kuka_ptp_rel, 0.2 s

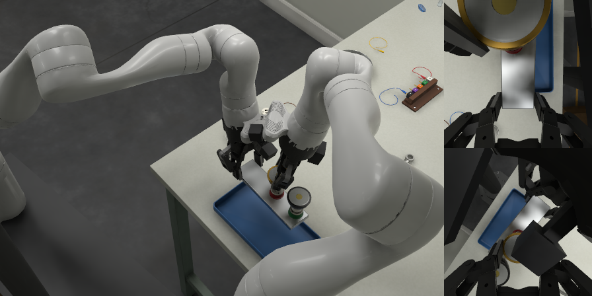R joints -35 34 -67 97 20 70 82, 439 -217 181, -10 19 -98, 89 45 0, 48. L joints 68 47 48 75 -47 72 -94, 449 -125 114, -4 -20 -98, -98 20 0, 53. Camera -112 -525 1073, 46 39 -79, 65 -76 0

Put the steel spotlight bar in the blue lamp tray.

R: PTP_REL {A1 0.08, A2 0.15, A3 0.15, A4 0.24, A5 0.15, A6 -0.34, A7 -0.05}
R: GRIP(38.3)
L: GRIP(43.5)
